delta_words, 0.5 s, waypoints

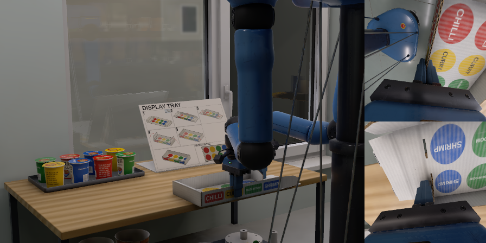R 294 511 1918, 0 100 0, -84 0 -54, 0. L 174 513 1701, 0 100 1, -54 0 84, 6. Base. Camera 1357, 0 16 99, 100 2 0

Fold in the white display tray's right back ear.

R left 69 down 1 near 11 tipaway 0 open 1 L right 0 tipaway 0 close 6 B500500500
